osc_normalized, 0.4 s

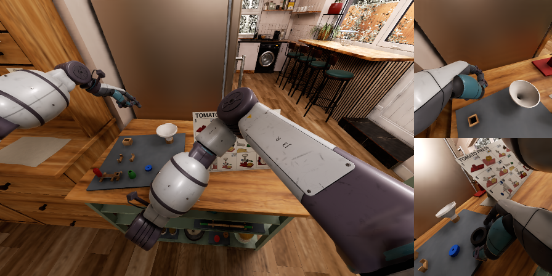R 609 121 32, 79 36 -49, 41 -91 0, 49, tips 21 10 153, 21 105 155, 8 54 93. L 917 282 219, -20 -33 -92, -97 18 15, 0, tips 45 -95 117, 41 -136 150, 7 -50 80. Base. Head -10 41. Camera 215 -14 593, 75 -13 -65, -17 -99 0

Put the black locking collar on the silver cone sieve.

[0.064, 0.032, -0.038, 0.000, 0.000, 0.000, 0.17, 0.000, 0.000, 0.000, 0.000, 0.000, 0.000, 0.000, 0.000, 0.000, 0.000, 0.000, 0.000, 0.000, 0.000, 0.000, 1.00, 0.000, 0.000, 0.000, 0.000, 0.000, 0.000, 0.000, 0.000, 0.000, 0.000, 0.000, 0.000, 0.000, 0.000]
